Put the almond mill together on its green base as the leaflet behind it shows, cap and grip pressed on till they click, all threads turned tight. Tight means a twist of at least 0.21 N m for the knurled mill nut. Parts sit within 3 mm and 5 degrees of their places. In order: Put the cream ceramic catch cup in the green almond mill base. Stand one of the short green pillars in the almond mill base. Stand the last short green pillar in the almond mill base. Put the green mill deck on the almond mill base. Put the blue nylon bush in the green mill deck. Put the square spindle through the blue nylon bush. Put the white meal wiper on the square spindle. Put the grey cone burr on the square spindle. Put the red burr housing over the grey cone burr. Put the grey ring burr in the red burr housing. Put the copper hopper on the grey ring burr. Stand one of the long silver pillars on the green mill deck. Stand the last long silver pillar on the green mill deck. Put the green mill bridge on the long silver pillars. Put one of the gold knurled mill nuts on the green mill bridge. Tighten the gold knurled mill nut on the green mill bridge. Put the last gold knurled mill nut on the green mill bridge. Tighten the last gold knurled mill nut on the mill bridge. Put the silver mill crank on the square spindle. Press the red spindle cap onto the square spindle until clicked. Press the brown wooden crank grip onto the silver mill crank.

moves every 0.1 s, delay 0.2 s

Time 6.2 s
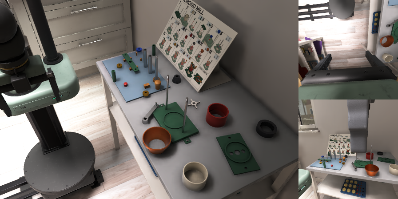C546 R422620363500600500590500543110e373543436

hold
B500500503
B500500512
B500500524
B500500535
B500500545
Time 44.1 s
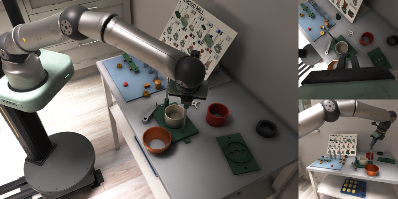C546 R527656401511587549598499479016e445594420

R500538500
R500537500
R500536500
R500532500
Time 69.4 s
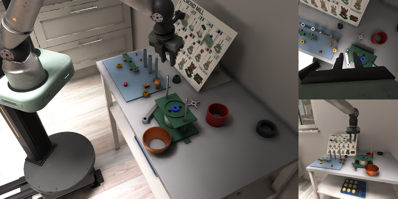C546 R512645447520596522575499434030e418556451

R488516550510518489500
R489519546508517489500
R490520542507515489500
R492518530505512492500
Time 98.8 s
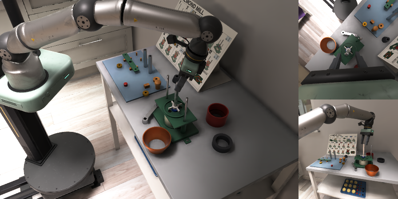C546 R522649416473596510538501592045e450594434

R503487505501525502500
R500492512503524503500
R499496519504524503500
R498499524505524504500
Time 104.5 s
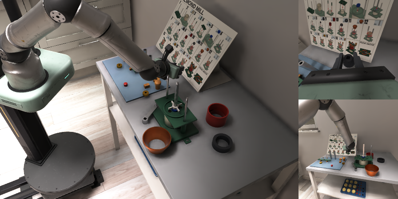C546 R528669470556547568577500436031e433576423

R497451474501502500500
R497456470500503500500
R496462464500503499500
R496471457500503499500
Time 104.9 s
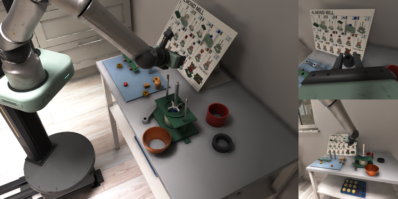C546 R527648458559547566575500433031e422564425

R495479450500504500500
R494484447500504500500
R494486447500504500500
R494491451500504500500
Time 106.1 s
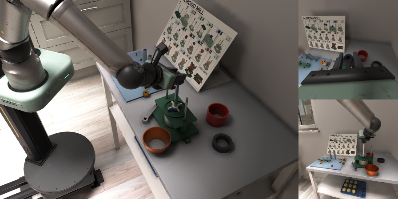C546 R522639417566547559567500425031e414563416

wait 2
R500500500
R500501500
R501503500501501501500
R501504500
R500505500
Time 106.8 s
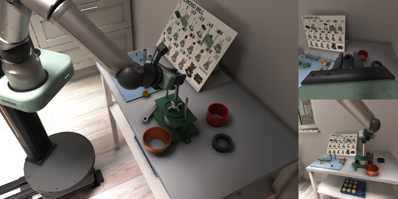C546 R522640417566547559566501425031e415564416

R499506500
R500506499
R500505499
R500504500
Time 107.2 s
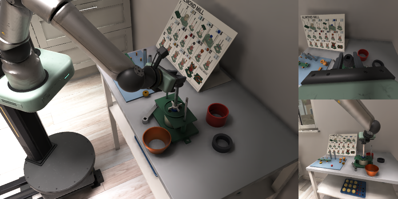C546 R522643417566547559566501425031e415565415

R500503500
R500502500
hold
hold
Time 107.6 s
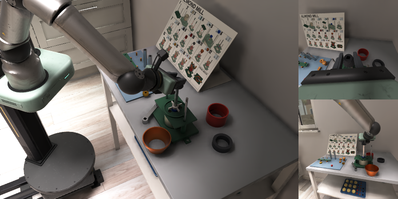C546 R522644417566547559566501425031e416566414

R500507500
R500516500
R500526500
R500532500
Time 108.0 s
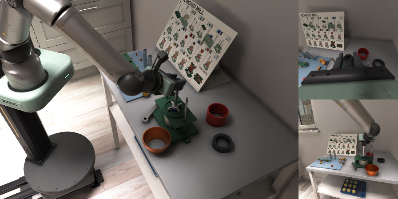C546 R522648417566547559566501425031e417567413

R500535500
R499534500
R499529500
R500524500
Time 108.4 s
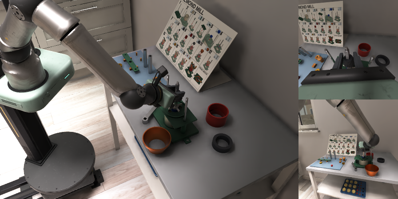C546 R522663417566547559566501425031e422574408

R500515500
R500506500
hold
R500501500
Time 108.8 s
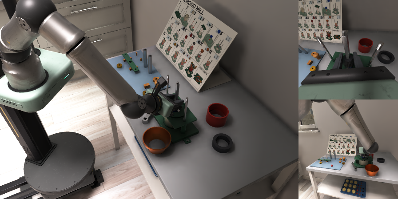C546 R522670417566547559566501425031e424578405

hold
hold
R500500500
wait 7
R500500500500500500510
R500500500500500500509
hold
hold
hold
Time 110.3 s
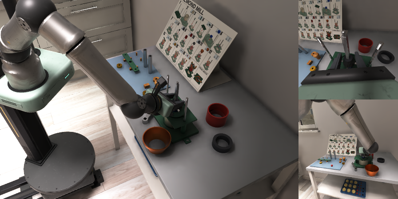C546 R522670417566547559566501425040e424578406

hold
R500495500
R500488500
R500474500
R500461500500500500540
R500449500500500500540
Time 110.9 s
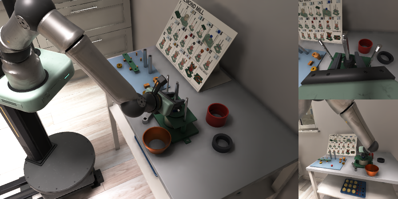C546 R522666417566547559566501425040e422575408

R501445500499500501540
R508450500498501502520
R517459501497502504500
R532476502493503509500
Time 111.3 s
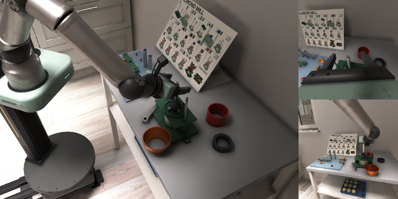C546 R523643417566548558566501425080e416564416

R544493503490504512500
R549508504489505513500
R545520502489505513500
R537535502491504510500
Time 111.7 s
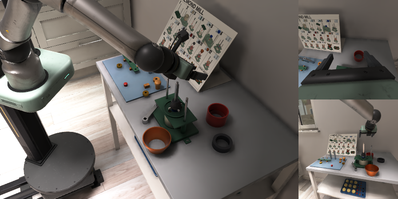C546 R538635418560564548562501421098e427569425

R529549501494503507500
R523555500495503506500
R521557501495502506500
R520557501495502506500
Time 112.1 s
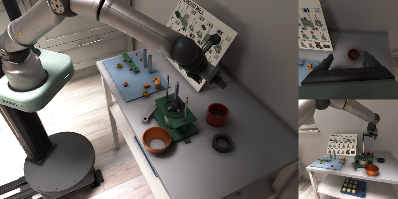C546 R553651418552577537557501418098e443585429

R519554501496502505500
R514544501497502504500
R509532500498501502500
R504519500
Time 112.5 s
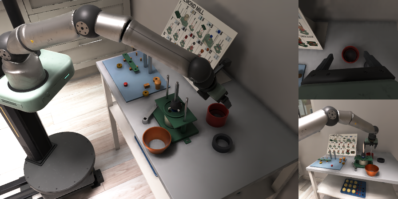C546 R562675419546584531555501417098e454604431

R501510500499500500500
hold
hold
hold
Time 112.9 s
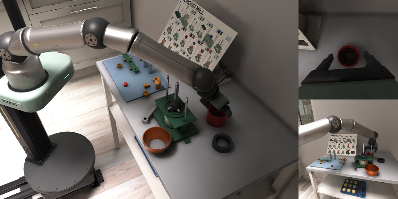C546 R563683419545585529555500416098e455608431

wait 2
R500505500
R500510500
R500515500
R500517500
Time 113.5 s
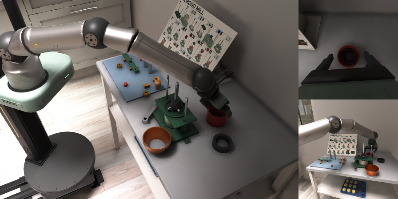C546 R563684419545585529555500416098e455609431

R500513500
R500508500
hold
hold
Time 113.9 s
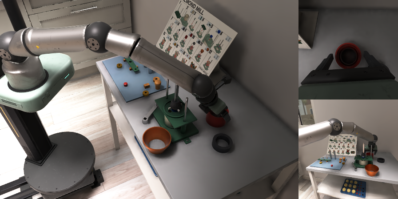C546 R563690419545585529555500416098e456612430

R500499500500500500460
R500500500500500500460
R500500500500500500460
R500500500500500500490
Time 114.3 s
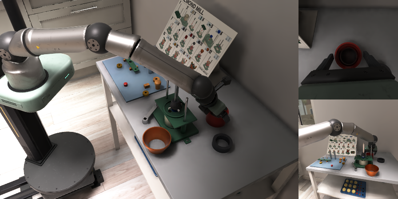C546 R563691419545585529555500416080e456612430

R500500500500500500490
R500500500500500500490
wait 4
R500495500
R499488500
R496472500500501500500
R492458499
R489446499500501500500
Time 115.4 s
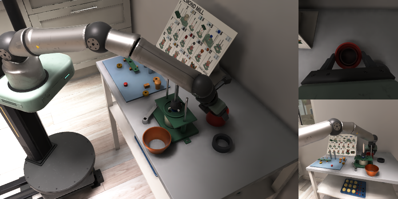C546 R563687419544585529554500416081e455608431

R488442499
R488440499500501500500
R488440499
R488440499500501500500
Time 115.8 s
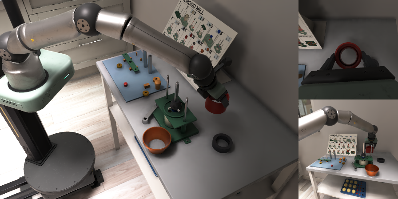C546 R558663419545585528553500415081e448591433

R488439499
R488440498500501500500
R488440498
R487441499500501500500
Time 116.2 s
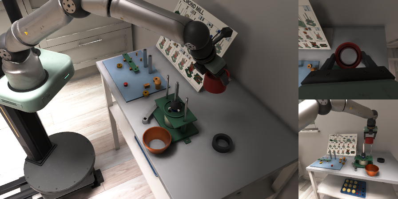C546 R553637418546585527552500414081e441579435

R485444498500502500500
R476455498500502500500
R466468497500503500500
R455483496501504500500
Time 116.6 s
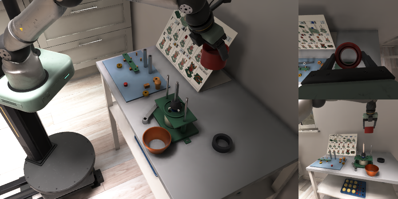C546 R546612418546585526550499413081e434571436

R450499496500504500500
R457516497500503500500
R470530499500502500500
R485546498500501501500
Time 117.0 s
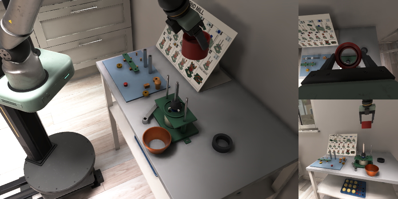C546 R526607416548584523545499410081e415555441

R495556499
R500560500
R500560500
R499558500
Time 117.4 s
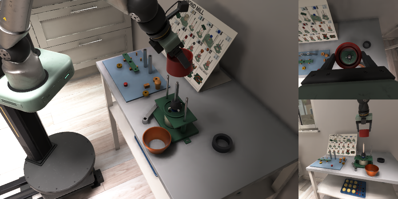C546 R521629416548585523543500410081e415555440

R500556500
R499547500
R499536500
R499523500
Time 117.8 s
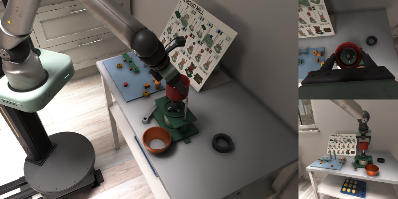C546 R521655416548585523543500410081e422561436

R500512500
R499504499
R500501500
R500500500
